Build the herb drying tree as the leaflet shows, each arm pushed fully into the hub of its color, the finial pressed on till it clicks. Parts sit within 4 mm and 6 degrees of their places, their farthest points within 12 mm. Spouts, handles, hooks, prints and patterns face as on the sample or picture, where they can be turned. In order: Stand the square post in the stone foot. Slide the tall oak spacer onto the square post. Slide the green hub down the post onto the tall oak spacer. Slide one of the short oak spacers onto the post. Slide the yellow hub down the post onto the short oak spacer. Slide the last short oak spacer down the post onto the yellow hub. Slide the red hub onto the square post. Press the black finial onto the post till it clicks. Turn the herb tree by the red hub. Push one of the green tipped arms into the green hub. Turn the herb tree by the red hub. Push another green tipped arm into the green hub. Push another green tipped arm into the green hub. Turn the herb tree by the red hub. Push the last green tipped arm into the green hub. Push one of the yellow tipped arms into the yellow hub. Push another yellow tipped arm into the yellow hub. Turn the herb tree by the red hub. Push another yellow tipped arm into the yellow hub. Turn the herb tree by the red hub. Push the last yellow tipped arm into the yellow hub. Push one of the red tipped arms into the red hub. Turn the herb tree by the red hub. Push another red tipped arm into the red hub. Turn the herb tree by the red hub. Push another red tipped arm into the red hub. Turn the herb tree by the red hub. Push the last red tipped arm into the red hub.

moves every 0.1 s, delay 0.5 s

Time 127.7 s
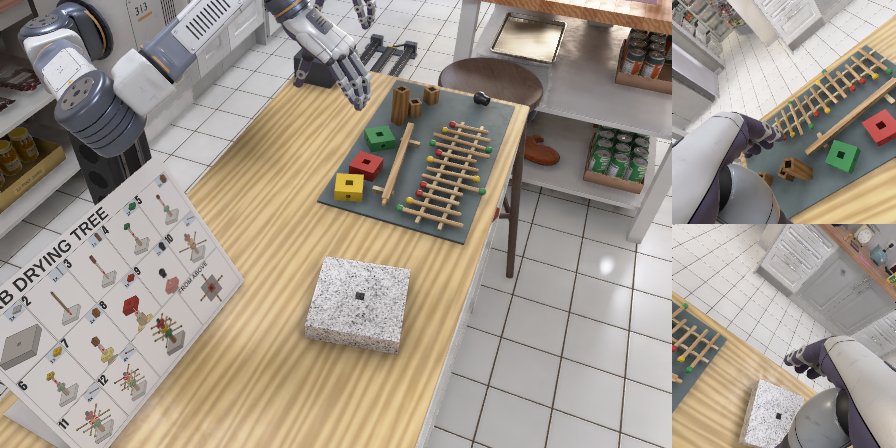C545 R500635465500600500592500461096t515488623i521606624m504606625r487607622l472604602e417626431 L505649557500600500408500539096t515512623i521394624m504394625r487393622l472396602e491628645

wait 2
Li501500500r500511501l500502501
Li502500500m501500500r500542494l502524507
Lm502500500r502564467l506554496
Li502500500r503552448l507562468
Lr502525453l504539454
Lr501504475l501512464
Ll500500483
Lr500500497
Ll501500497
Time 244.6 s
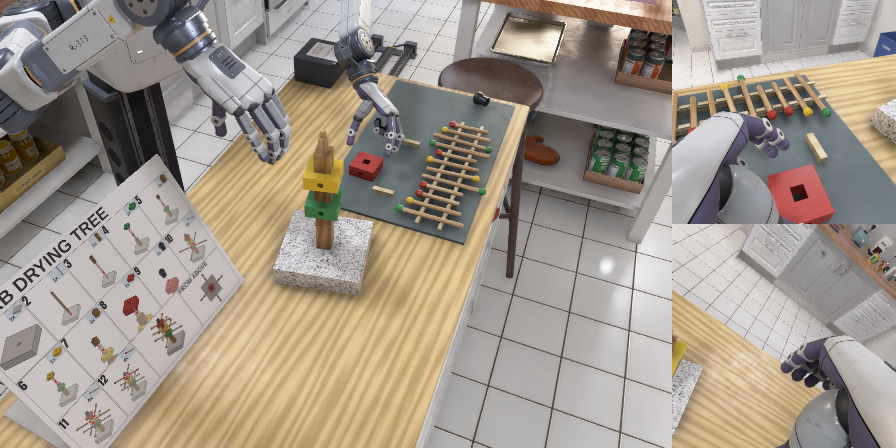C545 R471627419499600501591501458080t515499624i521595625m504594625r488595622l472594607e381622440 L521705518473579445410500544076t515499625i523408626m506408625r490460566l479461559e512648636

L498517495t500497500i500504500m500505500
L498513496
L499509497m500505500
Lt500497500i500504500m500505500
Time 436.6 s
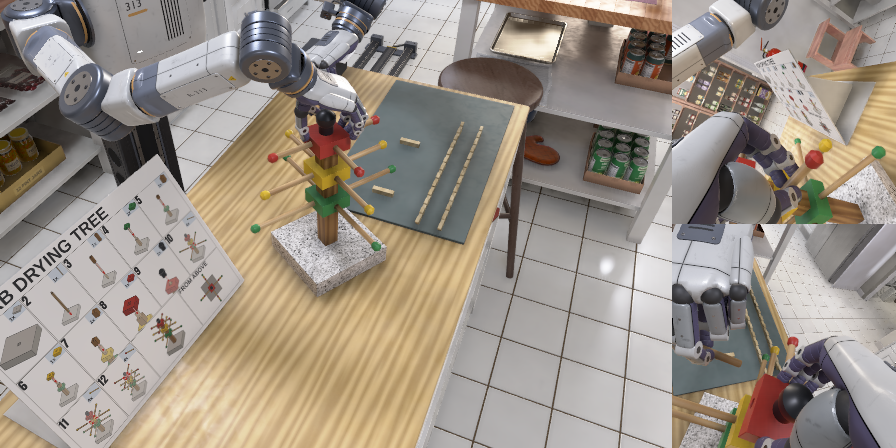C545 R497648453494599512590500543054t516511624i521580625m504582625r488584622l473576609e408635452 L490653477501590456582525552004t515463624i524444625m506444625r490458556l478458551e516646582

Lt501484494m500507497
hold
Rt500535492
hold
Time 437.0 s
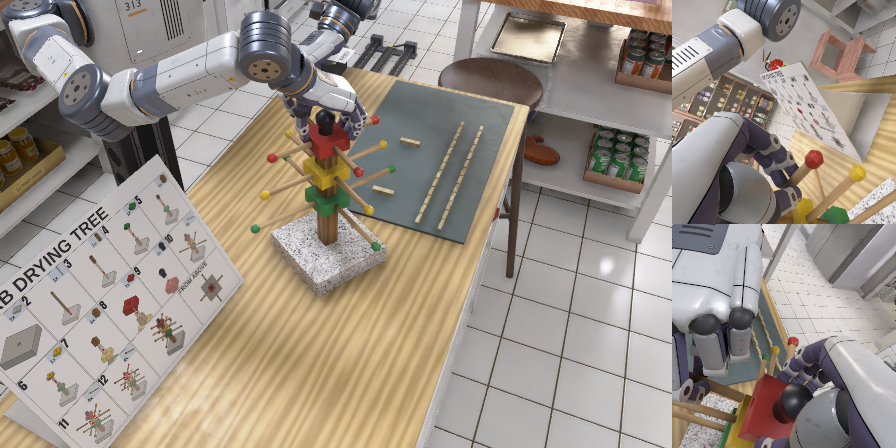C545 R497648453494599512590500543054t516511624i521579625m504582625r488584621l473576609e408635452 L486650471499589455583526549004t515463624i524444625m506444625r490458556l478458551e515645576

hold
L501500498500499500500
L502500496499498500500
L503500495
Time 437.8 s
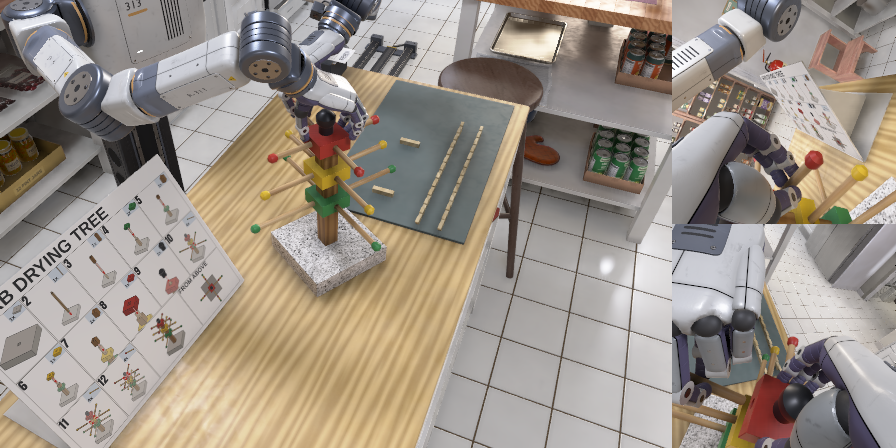C545 R497648453494599512590500543054t516511624i521579625m504582625r488584621l473576609e408635452 L487650471499589454583526549004t515463624i524444625m506444625r490458556l478458551e515645576

L503500495
L504500494t501481493i498510497m499509496
L504500494t501479492i498511496m499510495
L504500494t501477490i498512495m499511494
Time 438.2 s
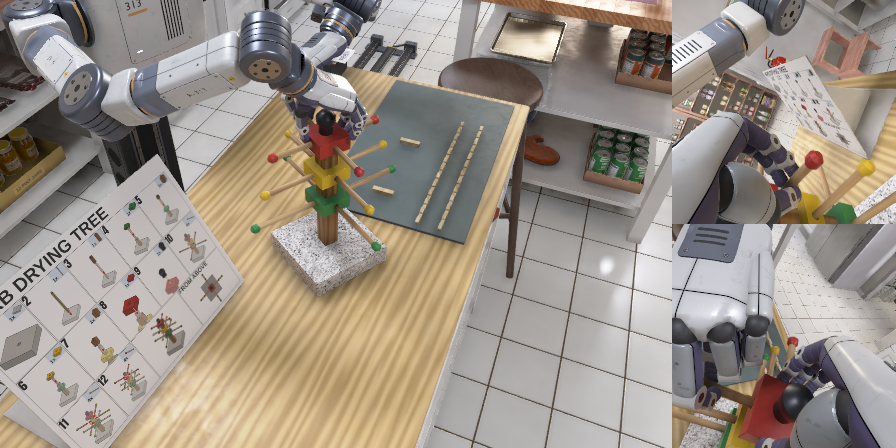C545 R497648453494599512590500543054t515511624i521579625m504582625r488584621l473576609e408635452 L488650469500589454583526550004t515463624i524444625m507444625r490458556l478458551e514645574

L504500494
L504500494
L504500494
L505500494
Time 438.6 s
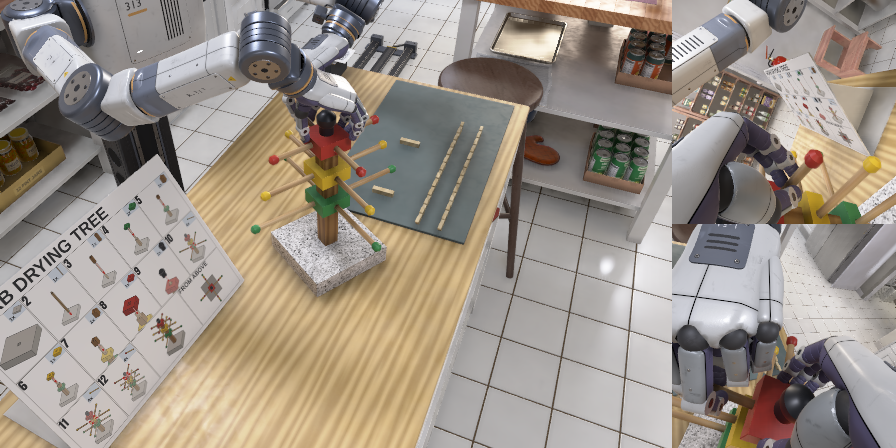C545 R497647453495599512591500543054t513511624i521579625m503582625r487584621l473576609e408634452 L489650467500589454583526550003t515463624i524444626m506444625r490458556l478458551e514645572

Rt505535492m501487498 L505500493
L505500493
L505500493
hold
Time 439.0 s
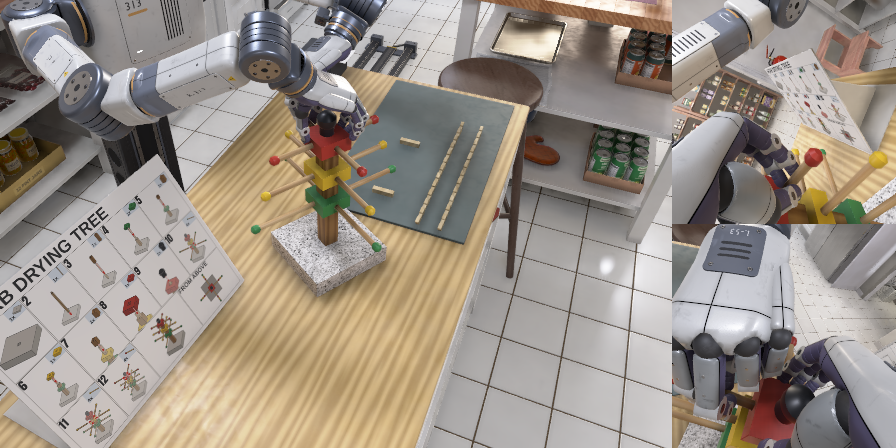C545 R497647453495599512591500543054t513511624i521579625m503582625r487585621l473576609e408634452 L490650465500589454583526550003t516462624i525444626m507444625r490458556l478458551e513644571

R500500500500500500500t509535492 L500500501500500500500
Lt498479491i496514494m499510495
L501501501
hold
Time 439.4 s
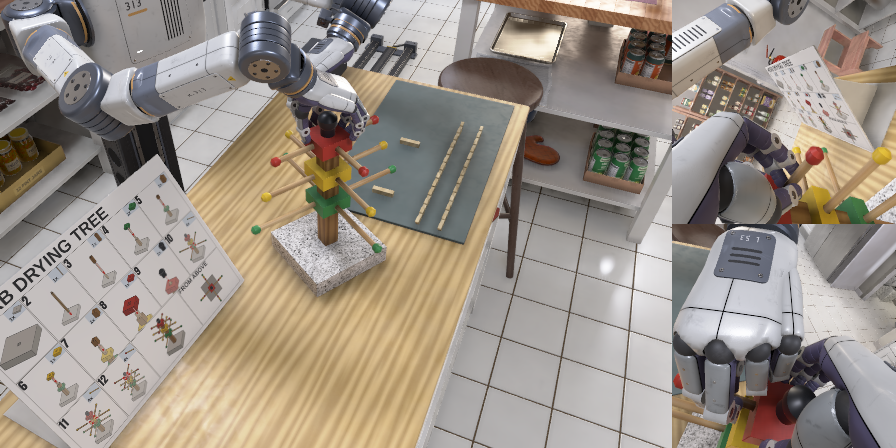C545 R497647453495599512591499542054t511511624i520579625m503582625r487585621l473576609e408634452 L491650463499589454583526550002t517461623i525443626m507445625r490458556l478458551e512644569

hold
hold
Rt504533493i499482497m501489498 L502501499t499480492i497512495m499509496
Rt504528495i499485497m501490498r500496500 L502501499499500499500t498483493i497511496m499508497
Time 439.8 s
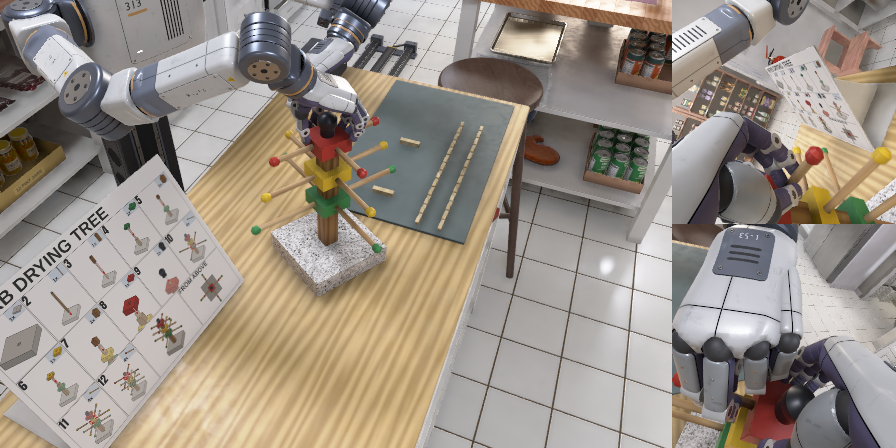C545 R497647452495599512591499542054t515511624i521579625m503582625r487584621l473576609e408634452 L490650463499589454583526549002t517462623i525443625m506445625r490458556l478458551e512644569

Rt504525496i500486498m501492498 Lt498484494m499507497
Rt503522497i500488499m501492499r500497500 L502502499499500499500t498489496i498508497m500505498
Rt503520498 L502502499499501499500t500496499i499503499m500502499
Rt503519498 L502502499t500501500i500499500m500499500
Rt503518498i500489499r500498500 L502502499t500503500i500497500m500497500
R500500501500499500500t503518498m501493499 L501502499499500500500t500505500i500495500m500495500
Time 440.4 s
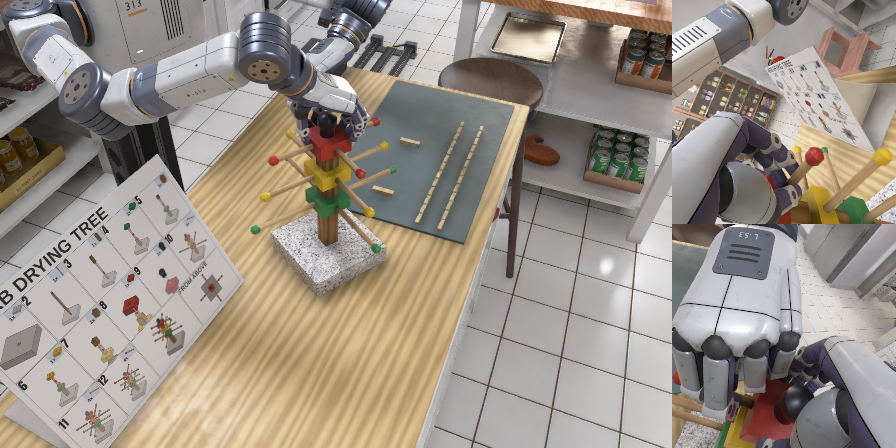C545 R497647452495599512591499542055t515511624i520579625m503582625r487584621l473576609e408634452 L491650463500589454583526549003t516462624i525443626m506444625r490458556l478458551e512644569

R500500501500497500500t501518498 L500499501t499507500i500494500m500493500r500500503l500501503
R500500501500495500500t500517498i499490499m501494499 L499496504t499505500i499496500r500501504
R499500501500492500500t499517498 L499490507m500497500r500502507l501502506
R499500501500490500500 L499486511r500501504l500501503
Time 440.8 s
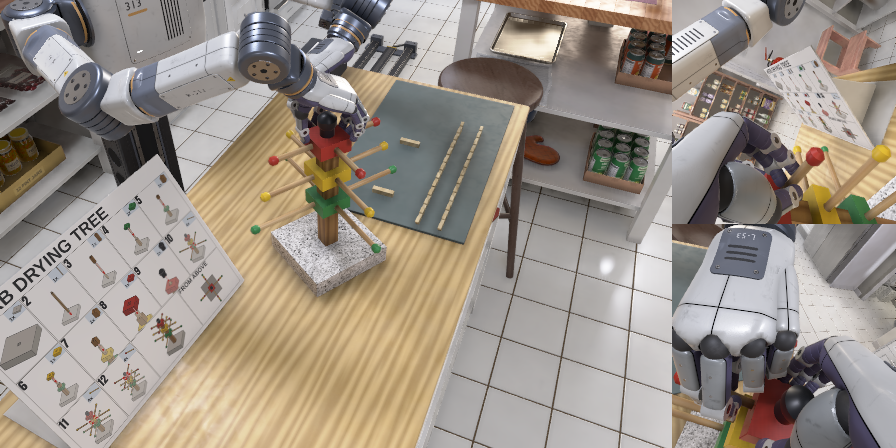C545 R497647452495599512591499542055t515510624i520579626m503581625r487584621l473576609e408634452 L491650463500588453584526548006t517463624i525442626m506443625r490458556l478458551e512645569

R500500501500488500500r501498500 L497481516r500500504
R500500501500489500500 L494480522t499506500i500494499m500494500r500500502l500500502
R500500501500490500500 L489481531t499516500i500484499m500485500r500501503
R499500501500493500500t498516499 L485483538i500485500r500500502e509495529
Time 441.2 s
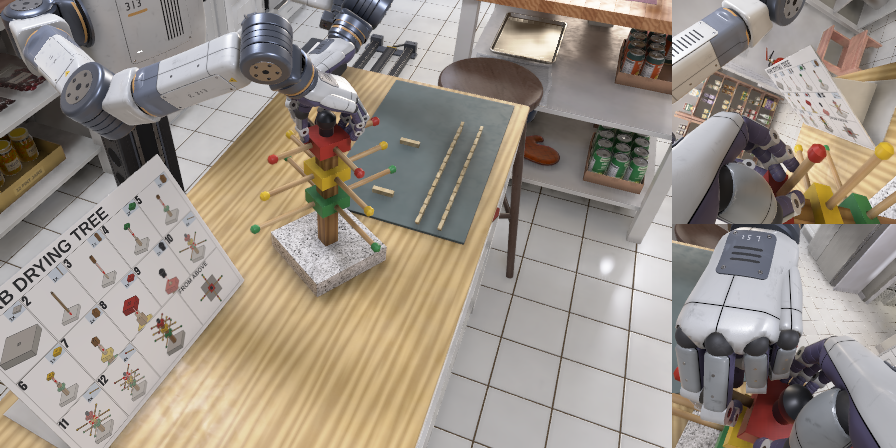C545 R497647453495599512588499547055t517510624i521579626m504581625r487583621l473576609e410634453 L491649464500588452584526547018t516470624i524436626m506436625r490458559l478459553e513645570

L481485545t500510500r500500502l500500502e509496535
R499500501499500501500 L479486547r500500501e508495536
R500500501499504501500 L478489545e506496534
R500500501500507501500t496516498i500490499 L481491540l501500501e504496529
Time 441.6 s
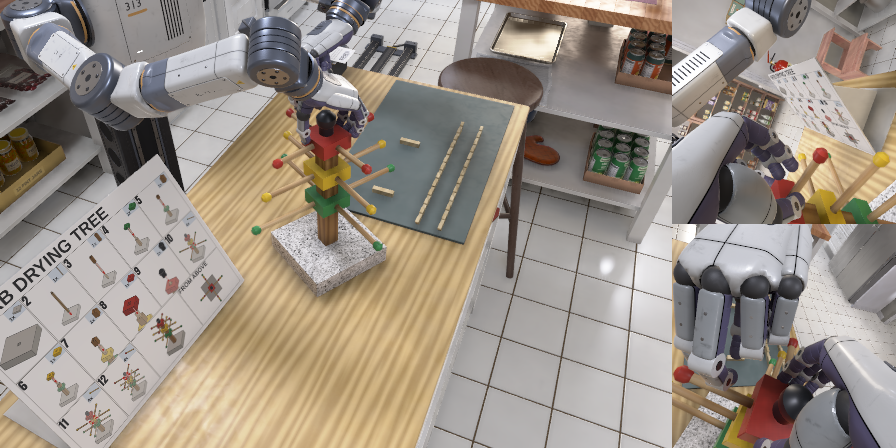C545 R497647453493599511581499558055t516510624i520579626m504581625r488583622l473576609e413631456 L490643470500588452584526547021t515471624i524435625m506435625r490459564l478460556e514643574

R500500500500509500500 L487492529
R499500500500509500500 L492496517
R500500500500507500500 L496498508
R500500499500505500500
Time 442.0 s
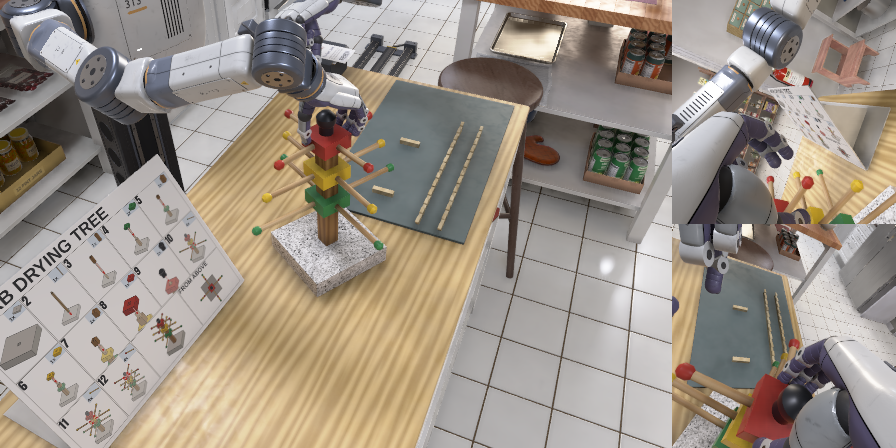C545 R497647453493599510579499562055t517510625i520579626m503581625r488583622l473576609e414630457 L482637488500587452584526548049t515485624i524421625m506421625r490460566l478461559e519641590

hold
Rt501517498i500492499r499499500
hold
hold
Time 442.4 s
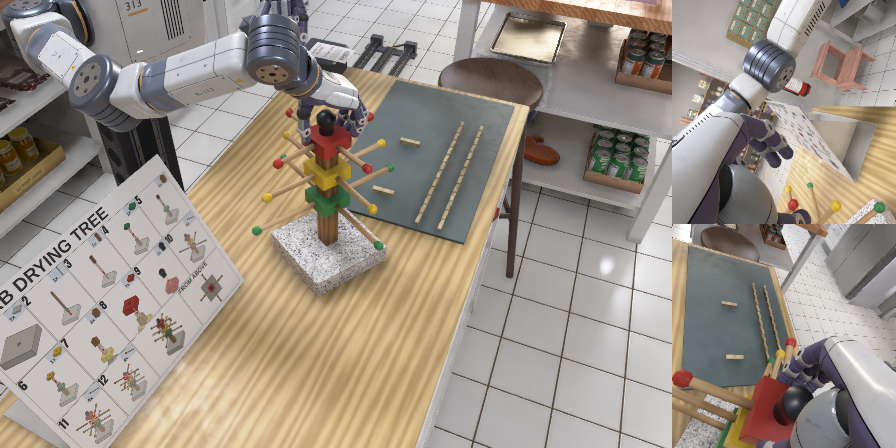C545 R497647453494599511585500552056t514509624i520579626m504581625r488583622l473576609e411633454 L477634499500588452584526548050t515486624i524421625m506421625r490460566l479461560e519640597

hold
R500500500500501500500
R500500500500503500500
R500500500500505500500
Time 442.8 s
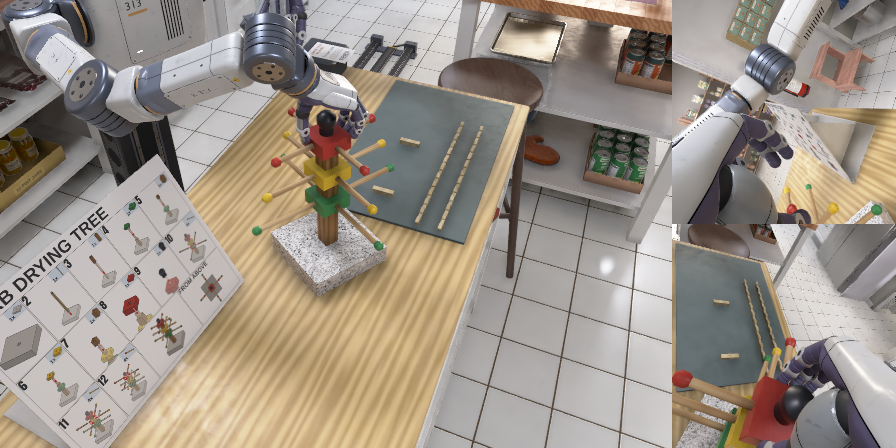C545 R497647453494599511587499550056t514509624i520579626m504581625r488584622l473576609e410634454 L477634499500588452584526547050t515486624i524421625m506421625r490460566l479461560e519640597

R500500500500508500500
R501500500500510500500
R501500500500511500500
R501500500500510500500
R500500500500508500500
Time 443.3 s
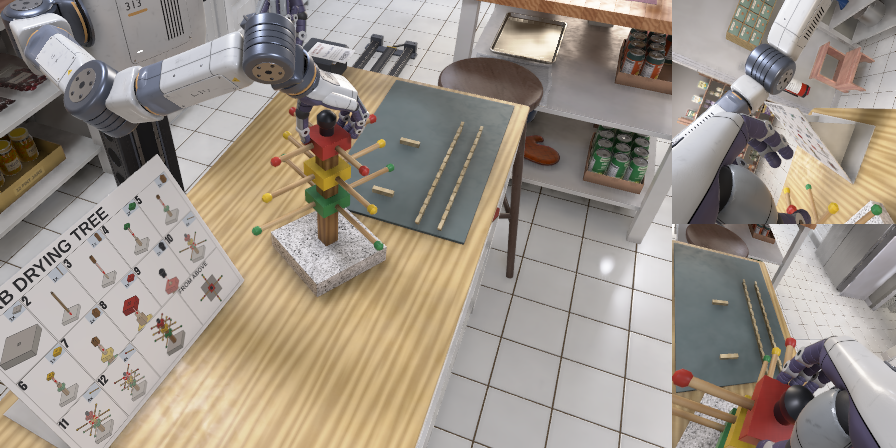C545 R497647453494599511588499547056t514510624i521579626m504581625r487584622l473576609e409634453 L477634499500588452584526547050t515486624i524421625m506421625r490460566l479461560e519640597

R500500500500505500500t503517499
hold
R500500500500498500500
R500500500500495500500
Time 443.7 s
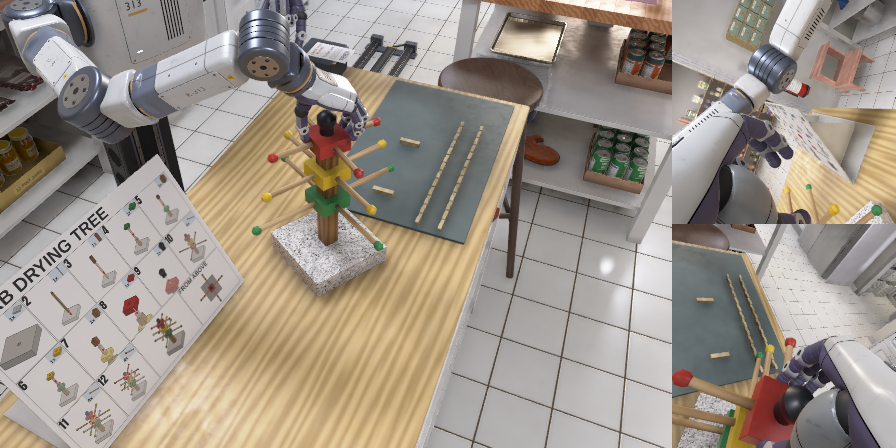C545 R498647453496599512594499535056t514509624i521579626m504581625r487584622l473576609e407636451 L477634499500588452584526547050t515486624i524421625m506421625r490460566l479461560e519640597

R500500500500492500500t505517499
R500500500500490501500
R500500500500490501500
R500500500500491500500
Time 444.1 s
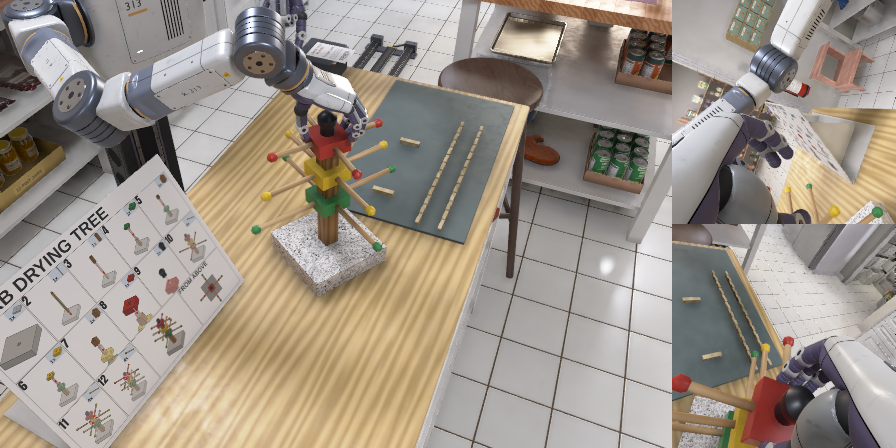C545 R498647453497599512595499530056t512509624i521578626m504581625r487585622l473576609e406637451 L477634499500588452584526547050t515486624i524421625m506421625r490460566l479461560e519640597

R500500500500493500500
R499500500500495500500t500517499
hold
R500500500
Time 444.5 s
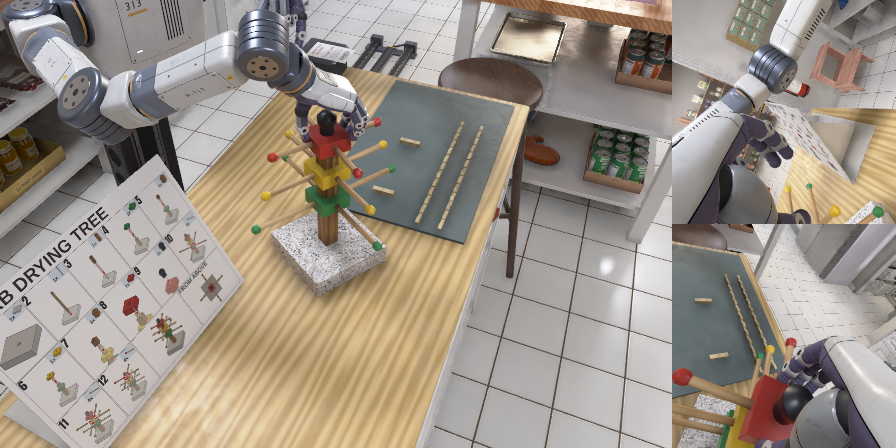C545 R498647453495599512591500541056t516510624i521579626m504581625r487584622l473576609e409635453 L477634499500588452584526547050t515486624i524421625m506421625r490460566l479461560e519640597

Rt499517498
hold
hold
hold
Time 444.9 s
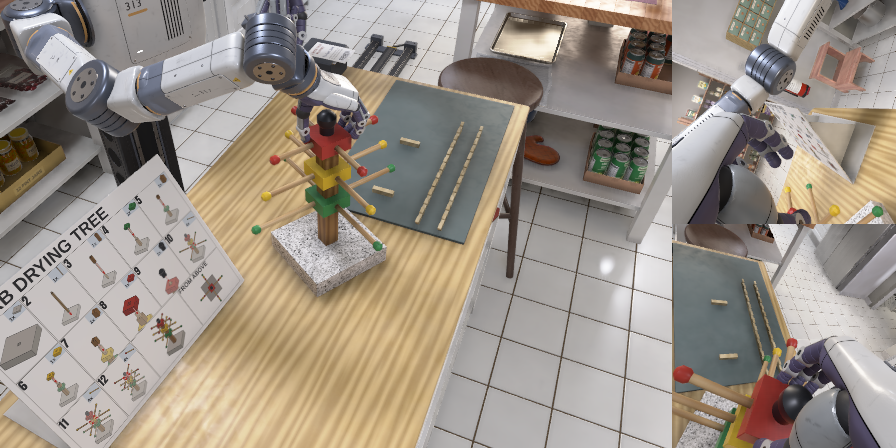C545 R498647453494599512587500549056t517510625i521579626m504581625r487583622l473576609e411634454 L477634499500588452584526547050t515486624i524421625m506421625r490460566l479461560e519640597

hold
R500500500500499500500
R500500499500498500500
R501500499t498517498r501498500
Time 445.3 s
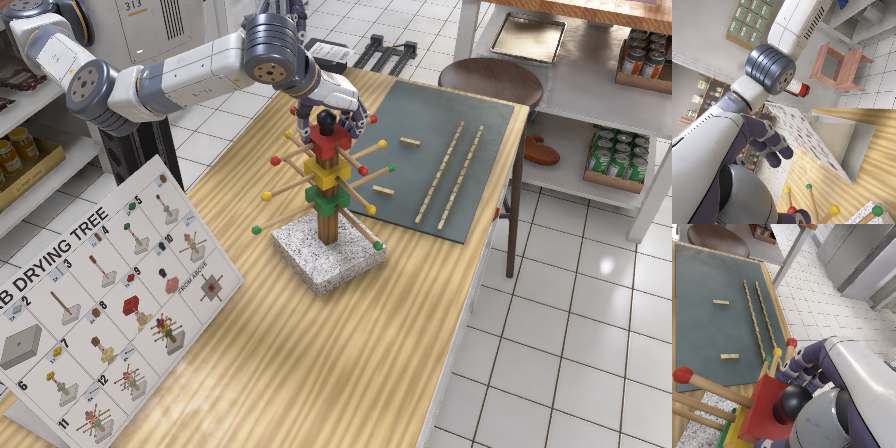C545 R498647453494599512587499549056t516510625i521579626m504581625r487584622l473576609e411634454 L477634499500588452584526547050t515486624i524421625m506421625r490460566l479461560e519640597

R501500499500499500500t499513499i500493499m500495499r501499500
R501500499500499500500t500504500i500498500m500498500r500499500
Rt501499500i500501500m500501500r499501500l500501500
Rt501497500i500503500m500504500r499503500l500504500
R500499500t500496500i500505500m500506500r500506500l500506500
R500497500t500484499i500520499m500516499r500516500l500517498
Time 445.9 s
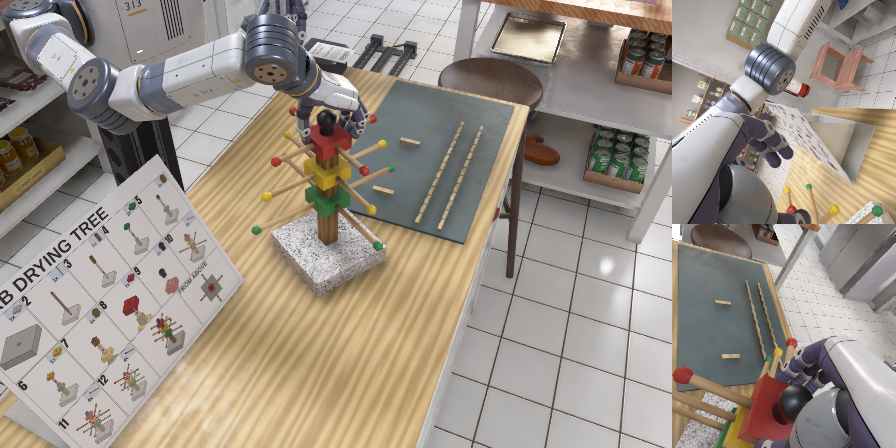C545 R498647453494599512586499551056t516510625i521579626m504581625r487584622l473576609e411633455 L477634499500588452584526547050t515486624i524421625m506421625r490460566l479461560e519640597

R500493500t499488500i500517500m500514500r500512500l500517497
R500485500
R499478501i500502500
R498470502t500501500l500503499
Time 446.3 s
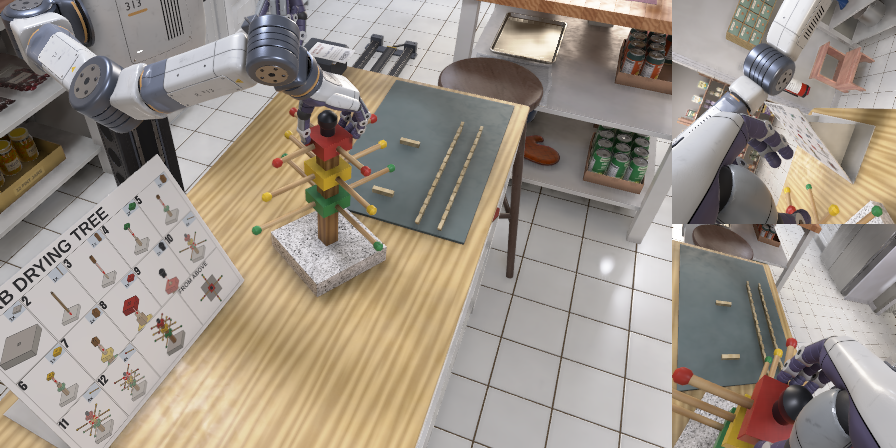C545 R498647453494599511586499552060t516507624i521581626m504584625r487585622l472578609e412633455 L477634499500588452584526547050t515486624i524421625m506421625r490460566l479461560e519640597

R495466503l500503499
R487465506e493481498
R477469511e483492487
R465473515e475503478
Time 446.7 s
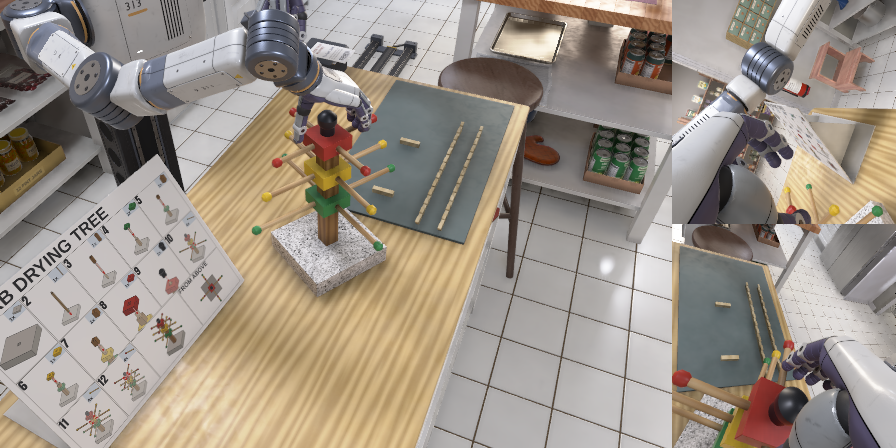C545 R498643453494599512586499552089t515494624i521599626m504598625r487598622l472596606e413629457 L477634499500588452584526547050t515486624i524421625m506421625r490460566l479461560e519640597

R458476518e471509476
R458480519e472509479
R463483518e477505484
R473489514e483502489
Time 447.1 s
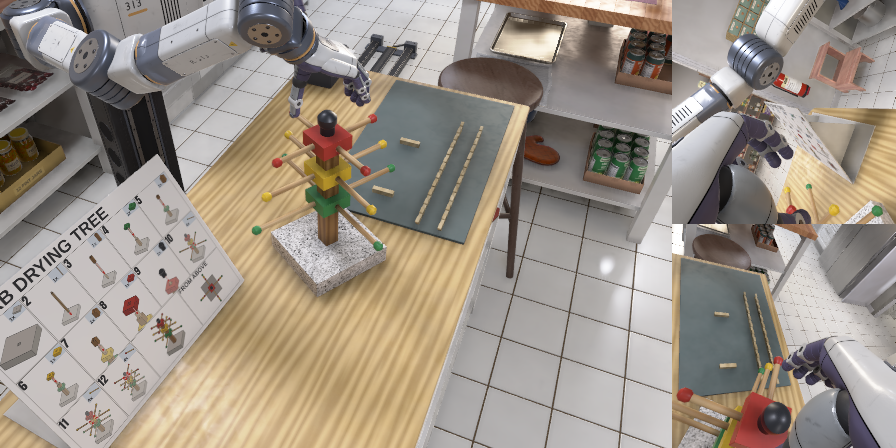C545 R496632454494599512586499552088t515495624i521598626m504598625r487598622l472599605e413623458 L477634499500588452584526547050t515486624i524421625m506421625r490460566l479461560e519640597

R483492509
R492497504
hold
hold
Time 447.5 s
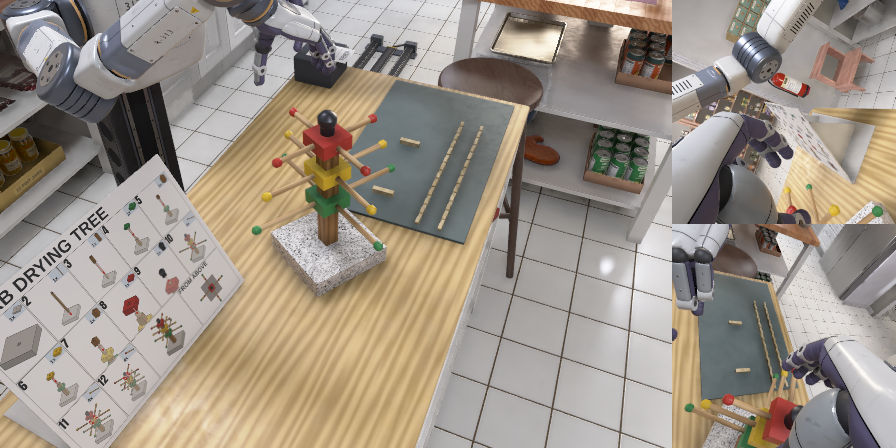C545 R481622461494599511586499551088t515495624i521598626m504598625r487598622l472598605e402625449 L477634499500588452584526547050t515486624i524421625m506421625r490460566l479461560e519640597

L500500500
hold
hold
hold
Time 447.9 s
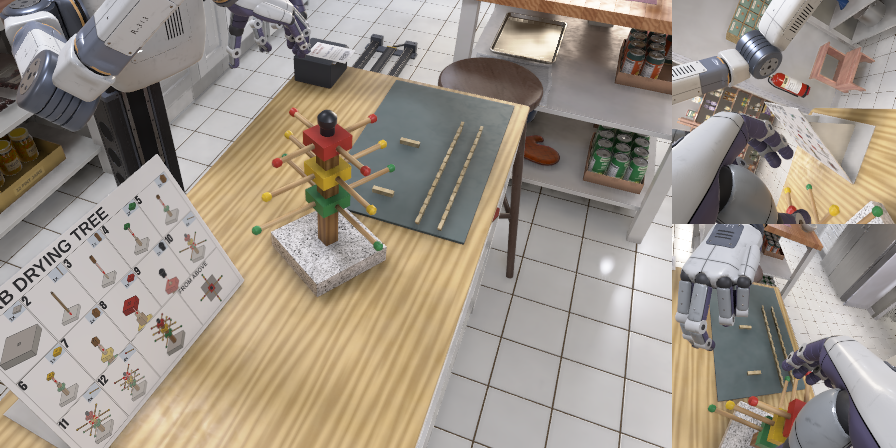C545 R473619465494599511586499551088t515495624i521598626m504598625r487598622l472598605e397625446 L477634499500588452584526547050t515486624i524421625m506421625r490460566l479461560e519640597

hold
hold
hold
hold
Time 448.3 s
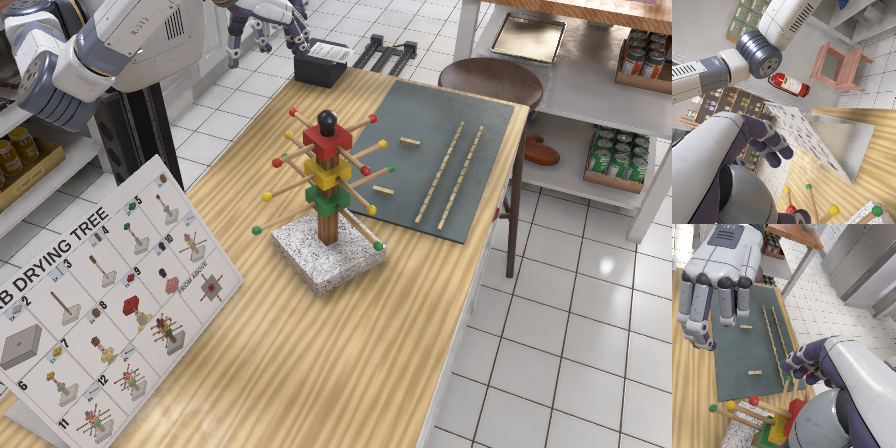C545 R473619465494599512586499552088t515495624i521598626m504598625r487598622l472598605e397625446 L477634499500588452584526547050t515486624i524421625m506421625r490460566l479461560e519640597

hold
hold
hold
hold
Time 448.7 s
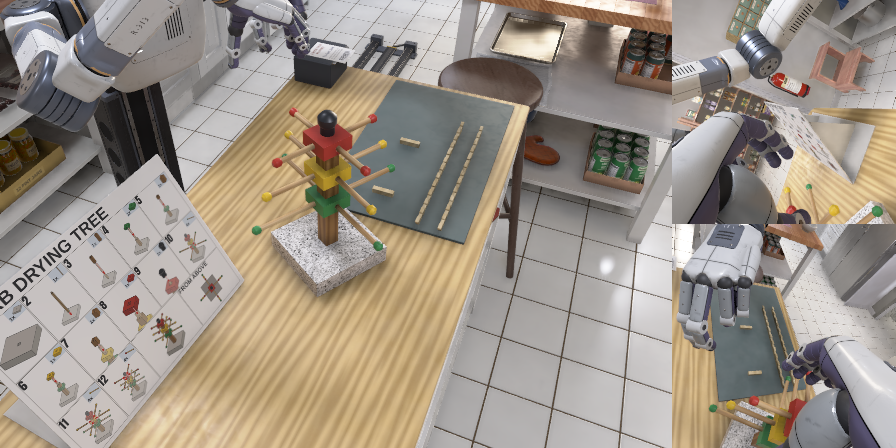C545 R473619465494599512586499552088t515495624i521598626m504598625r487598622l472598605e397625446 L477634499500588452584526547050t515486624i524421625m506421625r490460566l479461560e519640597

hold
hold
hold
hold
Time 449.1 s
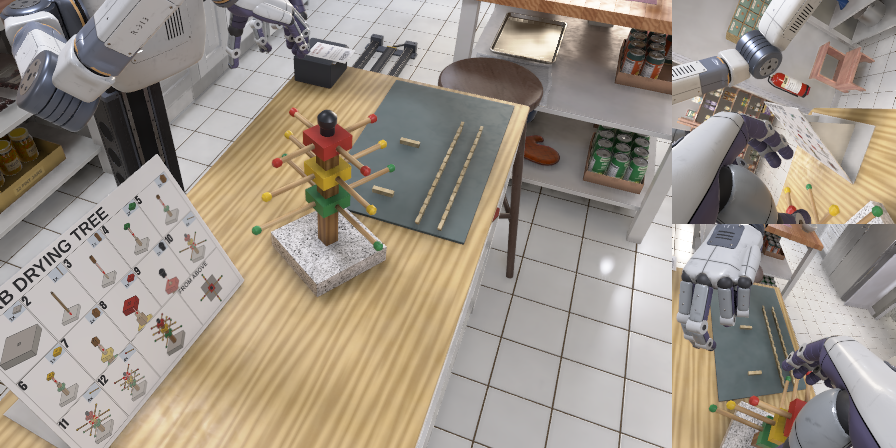C545 R473619465494599512586499552088t515495624i521598626m504598625r487598622l472598605e397625446 L477634499500588452584526547050t515486624i524421625m506421625r490460566l479461560e519640597

done
